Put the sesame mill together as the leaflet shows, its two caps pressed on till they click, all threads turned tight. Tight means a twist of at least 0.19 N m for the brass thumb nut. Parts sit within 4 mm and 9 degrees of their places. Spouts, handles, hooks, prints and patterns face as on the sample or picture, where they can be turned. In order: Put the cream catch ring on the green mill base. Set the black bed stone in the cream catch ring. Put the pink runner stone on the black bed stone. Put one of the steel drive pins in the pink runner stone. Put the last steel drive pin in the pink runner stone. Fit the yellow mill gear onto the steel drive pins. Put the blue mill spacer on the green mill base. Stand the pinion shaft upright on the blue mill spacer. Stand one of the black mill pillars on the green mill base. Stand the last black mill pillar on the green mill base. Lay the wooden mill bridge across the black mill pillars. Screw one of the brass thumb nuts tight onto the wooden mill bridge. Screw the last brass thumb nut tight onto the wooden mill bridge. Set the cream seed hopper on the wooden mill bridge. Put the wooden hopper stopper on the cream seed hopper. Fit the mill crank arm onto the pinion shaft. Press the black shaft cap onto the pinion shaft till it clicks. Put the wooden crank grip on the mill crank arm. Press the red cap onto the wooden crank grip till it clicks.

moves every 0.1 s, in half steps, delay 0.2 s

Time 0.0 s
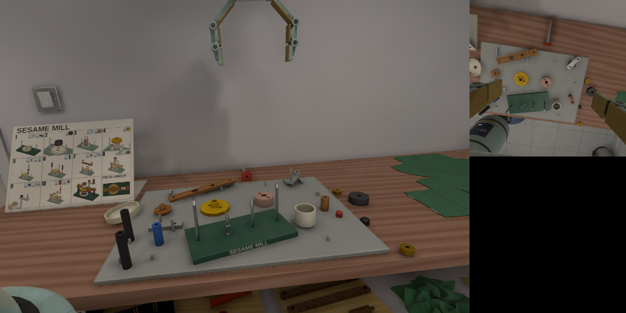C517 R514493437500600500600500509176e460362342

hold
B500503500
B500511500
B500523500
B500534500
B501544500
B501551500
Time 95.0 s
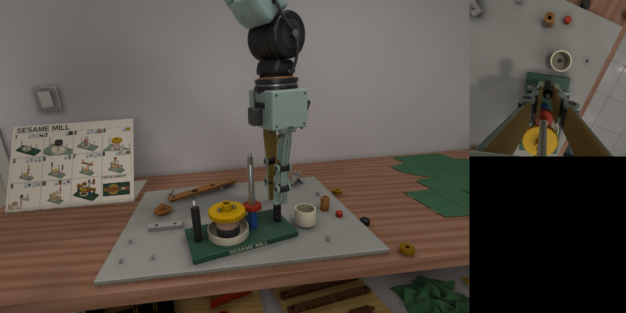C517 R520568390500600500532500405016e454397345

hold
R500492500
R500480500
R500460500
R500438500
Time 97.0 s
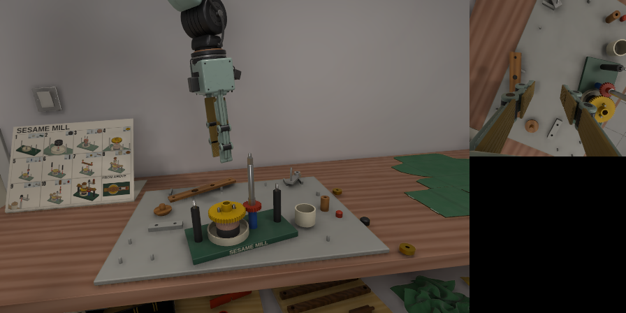C517 R485551428505600499539497408058e425387361

R448566555
R459562542503496500500
R473554529
R483542517503498500500
R494530508
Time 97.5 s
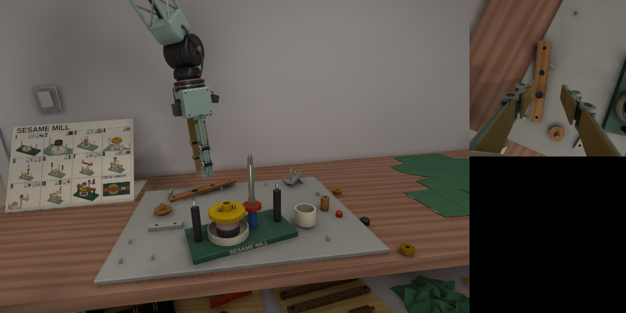C517 R470568443506600499542497410058e421397377

R499518502
R500506500
hold
hold
hold
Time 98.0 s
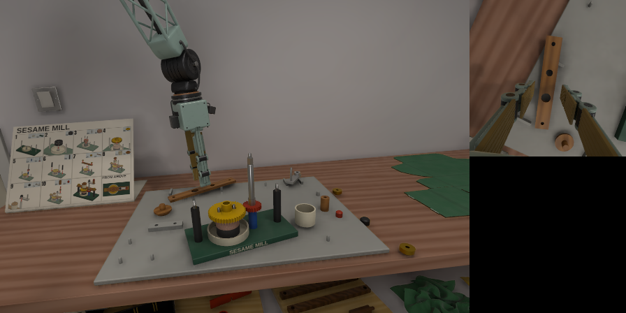C517 R467575446507600500543497410058e421401381

R500508500
R500516500498500499500
R500526500
R500530500497498500500
R500526500
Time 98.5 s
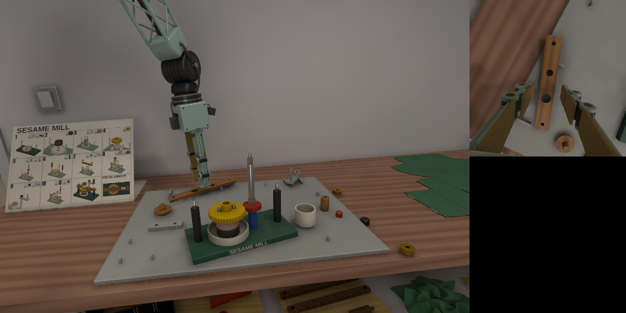C517 R467577446507600500543497410058e422402382

R500516500500500500500
R500504500
hold
hold
R500500500500500500473
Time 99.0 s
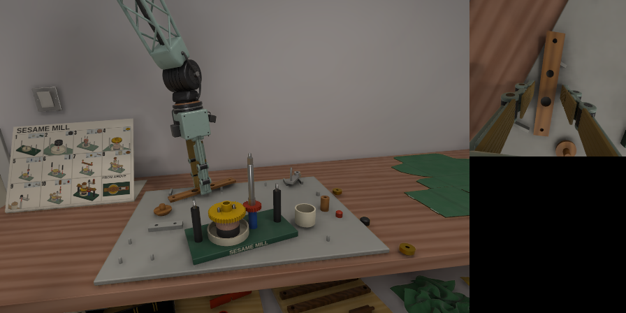C517 R467582446507600499544496410058e423405385

R500500500
hold
hold
hold
hold
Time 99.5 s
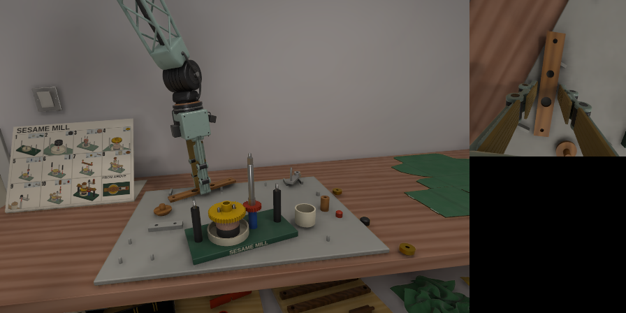C517 R467582446507600499544496410039e423405385

R500498500
R500488500500500500496
R501472498
R505452488500502500500
R512438473
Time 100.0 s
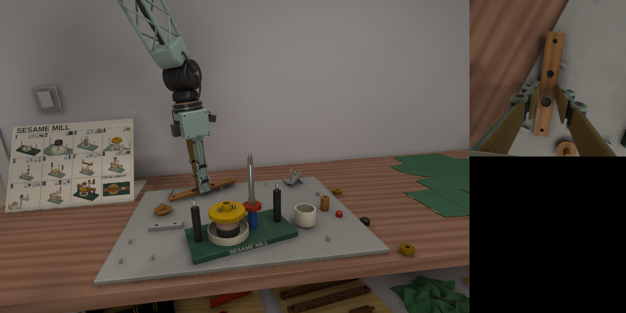C517 R467581446507600499544496410035e423404384

R522428453500504503500
R530426437499506504500
R534428426499504504500
R535430425497504503500
R535434422497506503500
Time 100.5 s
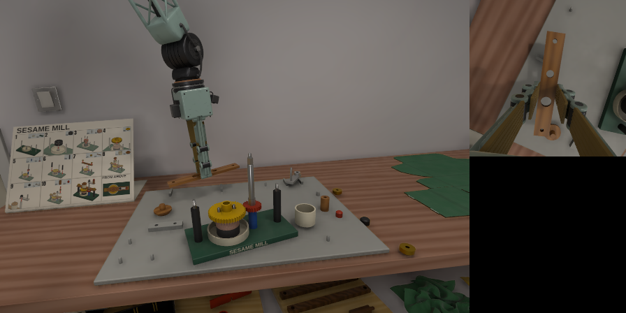C517 R472565436506600500541498409035e421392371

R536436420497506503500
R537438419497504503500
R539440417497504503500
R540444419496504505500
R540446416495506503500
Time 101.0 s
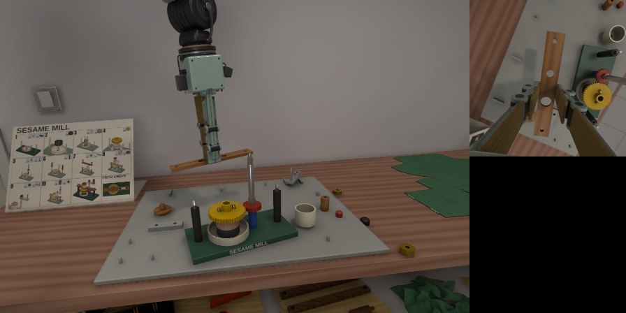C517 R481546415504600502537500407035e422379351

R540448416496506502500
R537454416496504502500
R535468425496504502500
R531482439
R519498459496502502500
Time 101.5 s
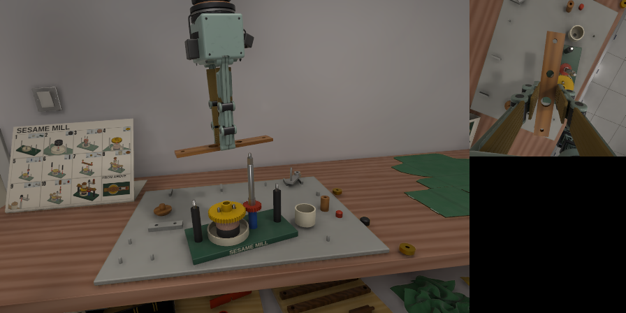C517 R492532392501600501533501406035e422371333

R510508479
R505510494
R501504498498500499500
hold
hold
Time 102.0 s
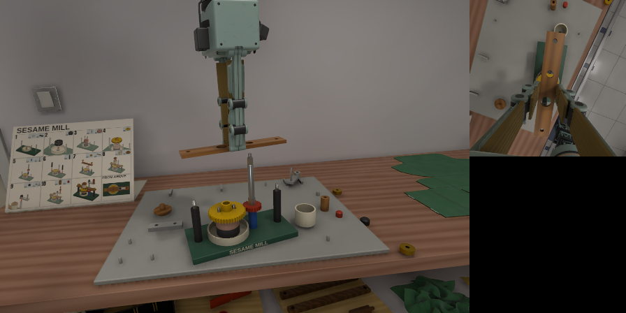C517 R496530383499600500532500405035e424371328

R500510500
R501518498
R501520498
R500516500
R500520500
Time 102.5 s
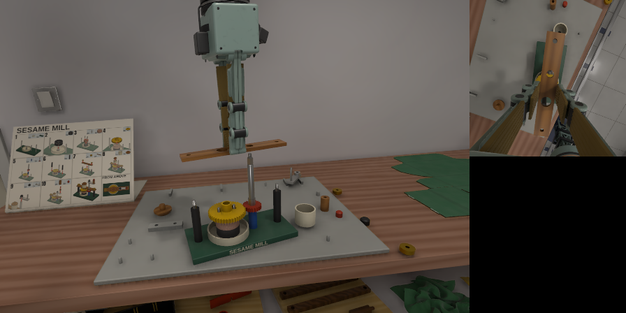C517 R496533382500600500532500405035e424371329

R500526500
R500526500
R500524500
R500520500
R500522500
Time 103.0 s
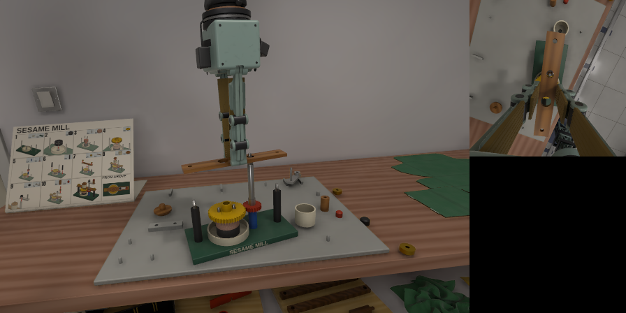C517 R496539382500600500532500405035e427373331

R500532500
R500546500
R500546500
R500536500
R498522499
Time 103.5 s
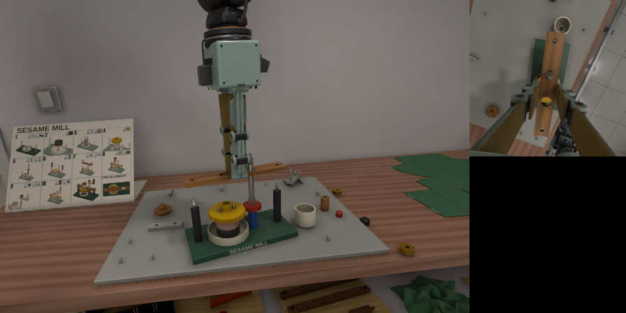C517 R496547382500600500532500405035e432377334

R500514500
R500506500
hold
hold
R500506500
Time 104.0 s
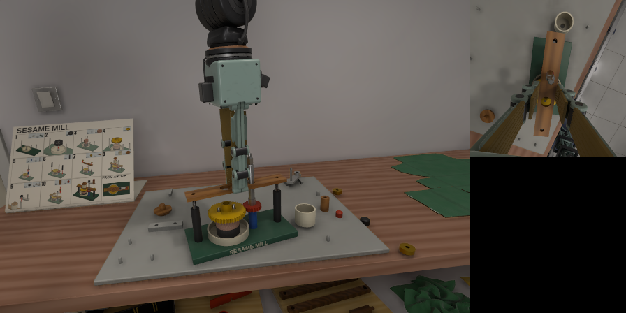C517 R496554382500600500532500405035e435379337

R499512502
R499514502
R500510500
R500506500502500501500
hold
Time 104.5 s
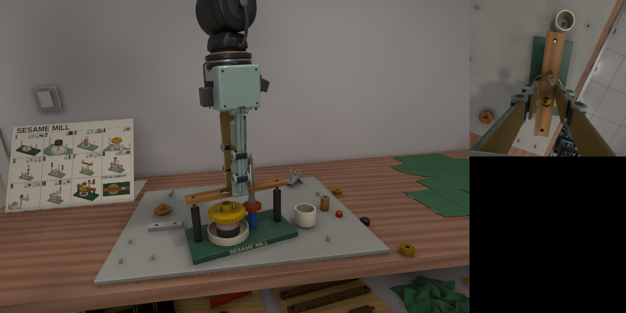C517 R496556382500600500532500405035e436380337

hold
R498510499
R498520499
R500522500
R500516500500500500511
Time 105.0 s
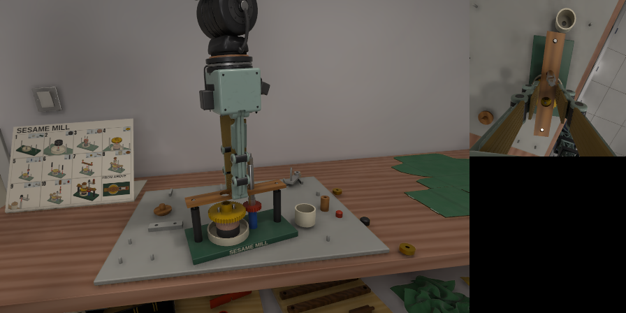C517 R496558382499600501532501405035e437381338

hold
hold
hold
hold
hold
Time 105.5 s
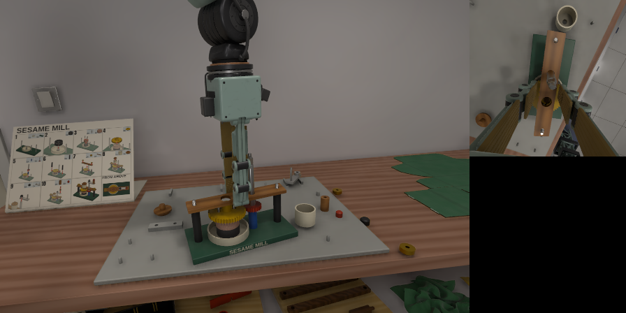C517 R496561383499600500532501405046e438383339

R500498500
R500488500
R500472500500498500500
R501452498500490500500
R501436498500480500500
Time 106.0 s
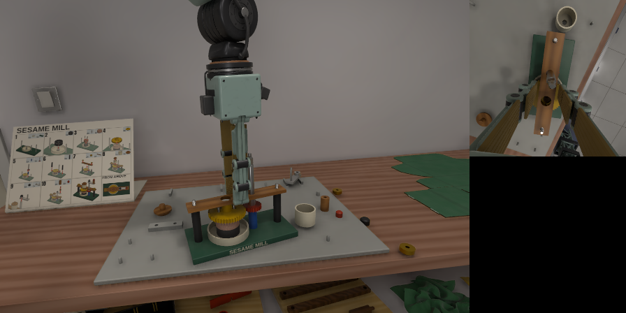C517 R496559382499600501532501405046e438382339

R506424500500472500500
R511422499499466502504
R522424495499464502500
R533428492500462500500
R549442489500462500500
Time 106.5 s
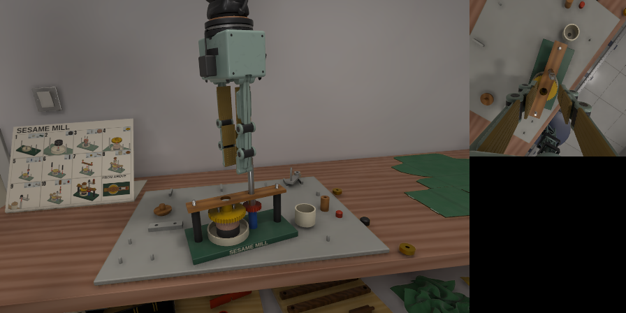C517 R498540382499600501553501415046e429375332

R566462488499464502500
R578484485497464500500
R580502484498464499500
R580514484501464498500
R580524484501462498500
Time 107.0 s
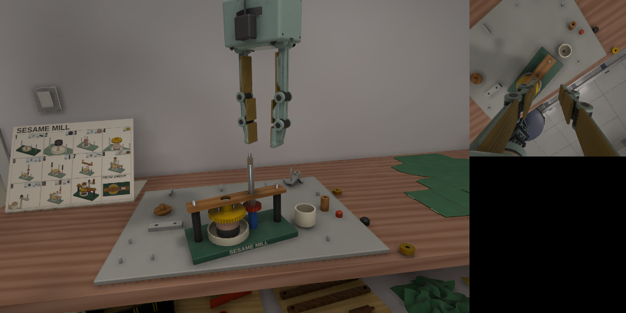C517 R514528378499600500579501439050e432374327

R580530484500462497500
R575534485500464497500
R574536484500464497500
R574538484501464496500
R573540486501464496500
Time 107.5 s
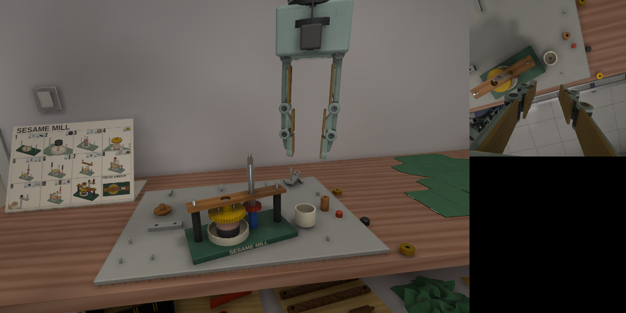C517 R535535374498600500596502471050e448384328

R573542486501464496500
R571544487501464496500
R571546484500464494500
R568548485500464494500
R566550488500464497500
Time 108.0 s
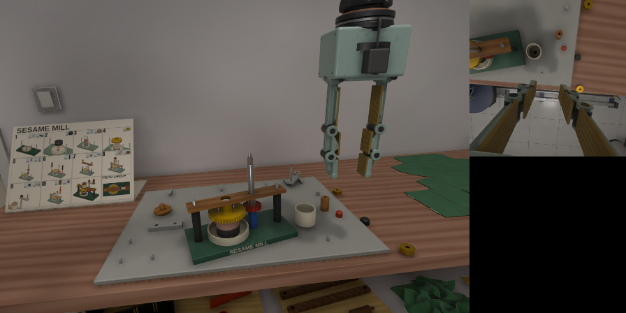C517 R554546370498600500600502505050e463397328

R564552486500462497500
R564554486501462496500
R560556488501464496500
R557560488501466496500
R547562491501466496500
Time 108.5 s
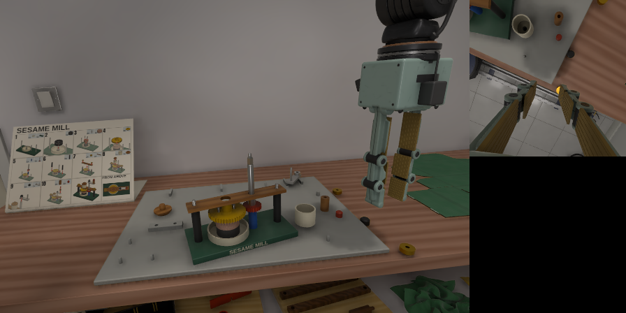C517 R572559366498600499592502540050e478413329

R538560493501468496500
R527552496501474496500
R515544497501480496500
R506530500501486496500
R502520501501492498500
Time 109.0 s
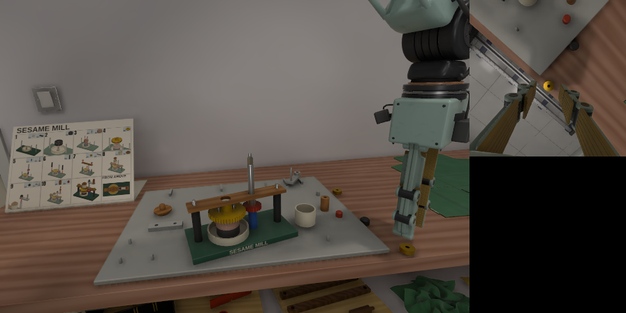C517 R583575363499600499576501564050e489428329

R502510501
hold
hold
hold
R498510499
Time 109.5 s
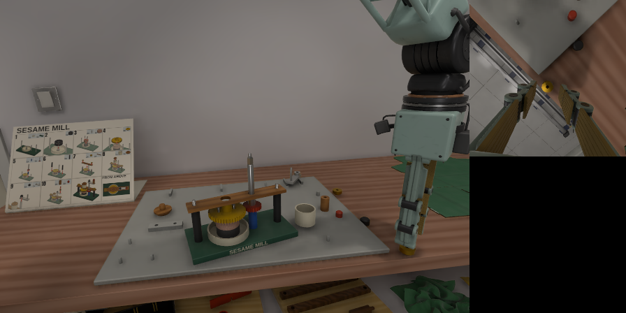C517 R583578364499600500573500568050e490430329

R498520499500502497500
R500530500
R500534500
R500530500
R500518500
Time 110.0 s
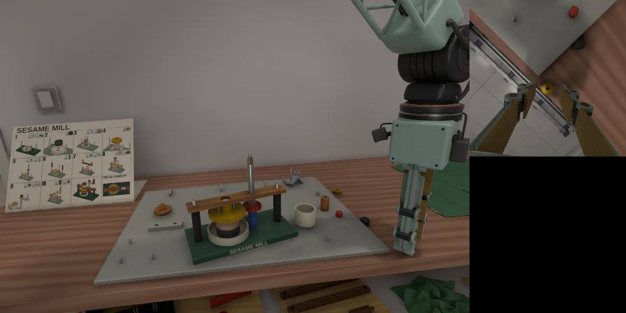C517 R583583363501600500574500568050e491432329

R500506500
hold
R500500500
R500498500500500500473
hold
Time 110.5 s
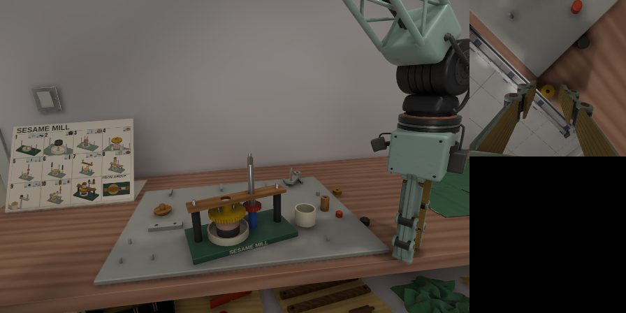C517 R583587363501600500574500568050e492434330

hold
hold
hold
hold
R500498500500500500496
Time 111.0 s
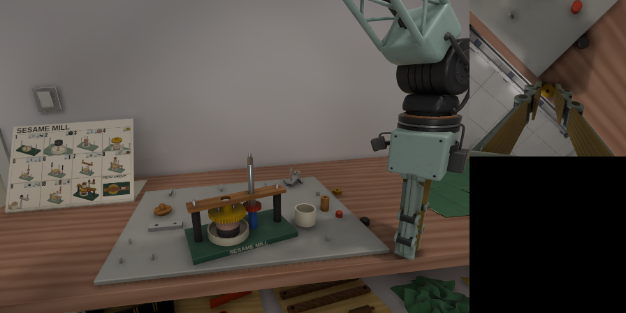C517 R583587363501600500574500568026e492434330

R500486500
R500470500
R492446501499492502500
R482428503500482503500
R461416503500474503500
R442416503499470502500
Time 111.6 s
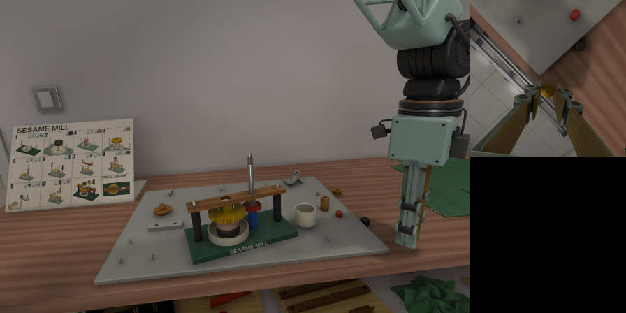C517 R582578363501600500570500571026e490430329

R427426506499470502500
R417434508497470503500
R410444507499470504500
R407450507499470504500
R404456508498470506500
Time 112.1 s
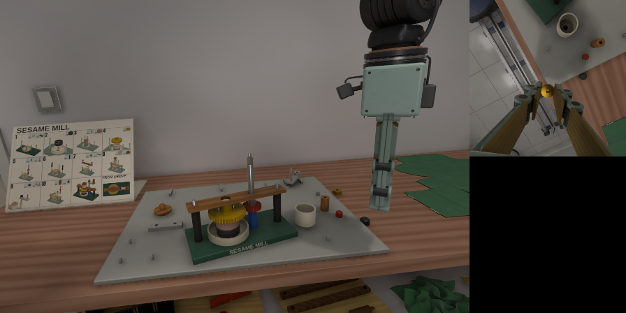C517 R564558365502600500548499588026e474408328

R401458508498470506500
R400464507498470506500
R399466508499468504500
R397472510499468504500
R396474508499470504500
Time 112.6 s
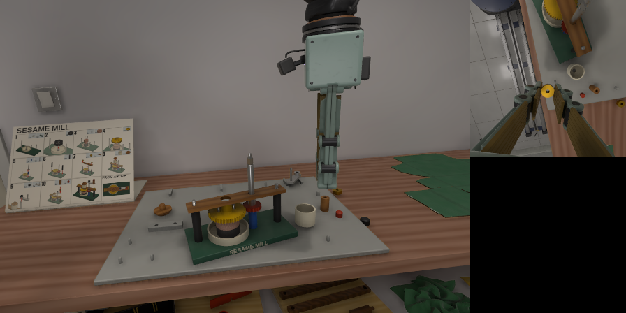C517 R537546367502600500521499598026e455389327

R396478508498470506500
R396482508499470507500
R396488508500470506500
R394490507499470504500
R393494509499470504500
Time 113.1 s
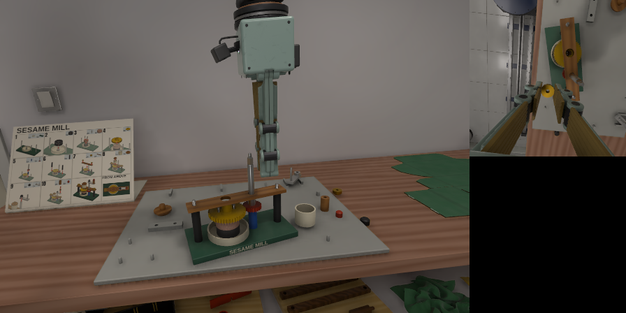C517 R509540370502600500492500600026e436376325

R393502509499470504500
R396514508499470504500
R403522509499470504500
R421534506500474506500
R444542505500480506500
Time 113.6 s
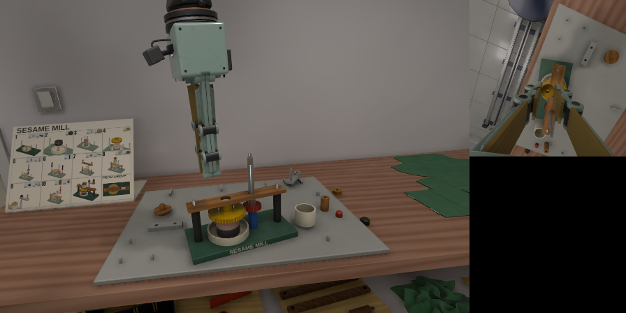C517 R481541372502600500464501593026e419367325

R472538502500486506500
R489528501500490503500
R498514499
hold
R500500500
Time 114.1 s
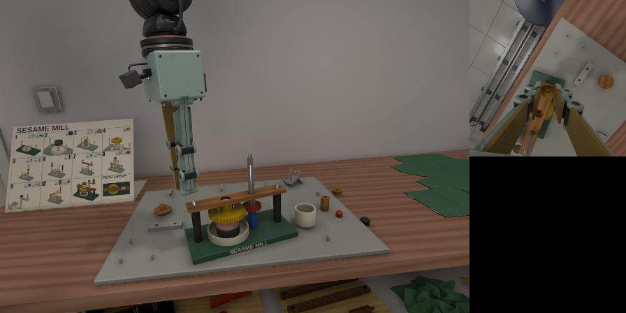C517 R470550373500600500450500587026e417368329

hold
hold
R508506506
R515514510
R515522510
R509522505
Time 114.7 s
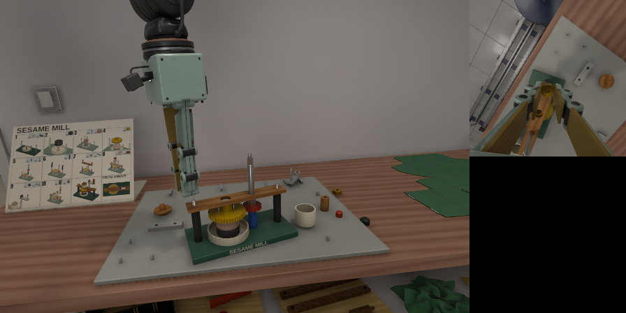C517 R471551374500600500450500587026e418369330

R504520501
R500516500
R500512500
R500512500
hold
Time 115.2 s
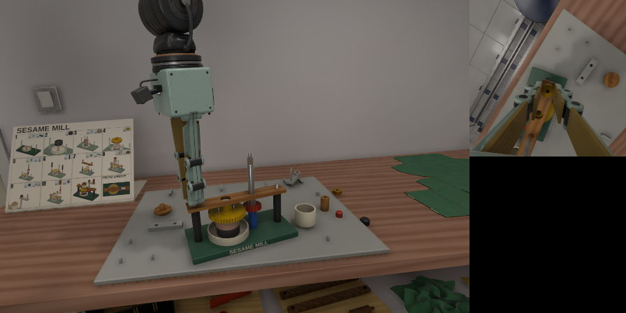C517 R473556375500600500450500587026e423372334

hold
hold
R500500500500534500500
R500500500500568500500
R500500500500580500500
